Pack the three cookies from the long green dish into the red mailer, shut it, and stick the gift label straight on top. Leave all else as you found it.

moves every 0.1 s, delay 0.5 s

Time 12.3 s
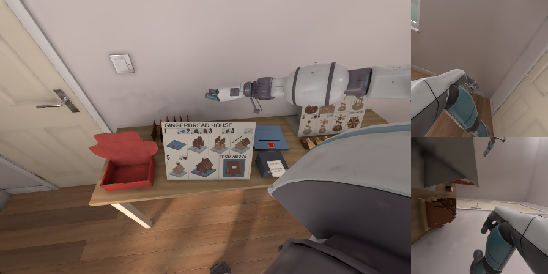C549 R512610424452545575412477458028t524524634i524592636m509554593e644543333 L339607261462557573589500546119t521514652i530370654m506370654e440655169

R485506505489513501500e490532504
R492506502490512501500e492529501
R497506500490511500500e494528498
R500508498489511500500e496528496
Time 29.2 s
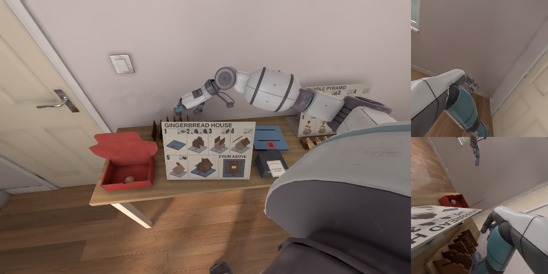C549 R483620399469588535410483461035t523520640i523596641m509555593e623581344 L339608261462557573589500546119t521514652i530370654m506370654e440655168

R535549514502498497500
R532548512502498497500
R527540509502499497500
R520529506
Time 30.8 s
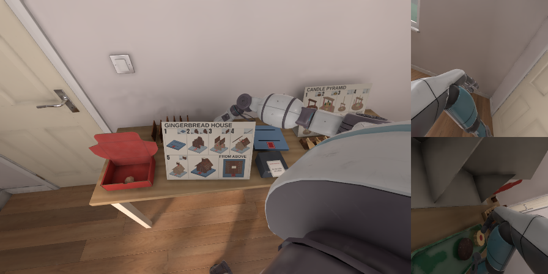C549 R520669419476588541414500449035t523520640i523596641m509555593e627590335 L339608262462557573589500546119t521514652i530370654m506370654e440655169

R500505500t500504499i500496499m500500498
R500504500t501502496i501498496m500500501
R500503500t500501500i500498499m500499500
Rt500503500i500498499m500500497
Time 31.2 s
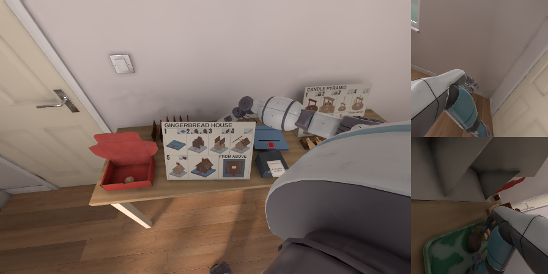C549 R524675421476588540414500449035t523520640i523596641m509555593e626592335 L340607261462557573589500546119t521514652i530370654m506370654e440655168

Rt500499500i500501500m499500500
Rt500501499i500499498m500501500
Rt501502499i501497498m500500497
Rt500499499i500501500m500500501
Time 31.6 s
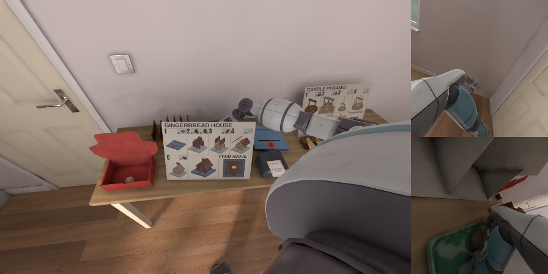C549 R524677421476588540414500450030t523523637i524593639m509555592e625594335 L339607261462557573589500546119t521514652i530370654m506370654e440655168

R500501500t501499498i500502499
R500502500t500498498m500500503
R500503500
R500503500
R500503500
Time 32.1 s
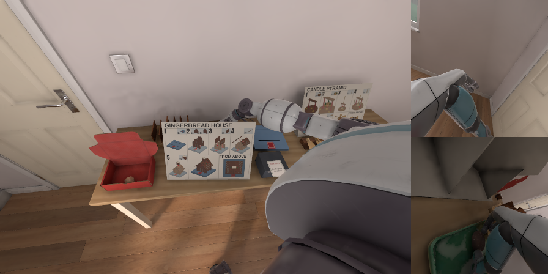C549 R524678421476588540414500450027t524525636i525590636m508555590e625594335 L339607261462557573589500546119t521514652i530370654m506370654e440655168

R500503500t500502499i500498499
R500504500t501505499i501495500
hold
R501503500t500499500i500499500
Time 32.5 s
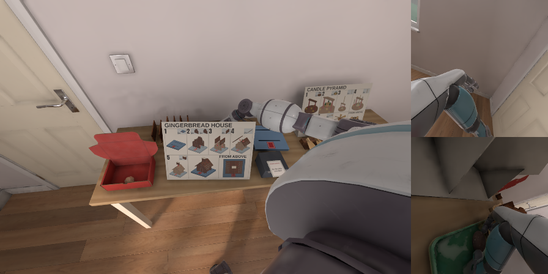C549 R524679421476588540414500450030t524523634i524593636m508554593e625594334 L339607261462557573589500546119t521514652i530370654m506370654e440655168

Rt500501500i500498500
Rt500502499i501496499m500500497
Rm500499496
Rt501503499
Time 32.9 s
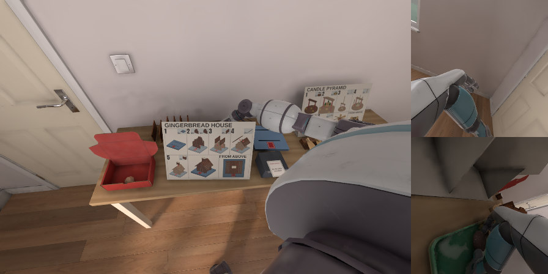C549 R523679421476588540414500450027t524526633i525591635m508554593e625595335 L339607261462557573589500546119t521514652i530370654m506370654e440655169

Ri501495499m500500496
Rt501504499m500500496
Rm500500496
Rm500500496
hold
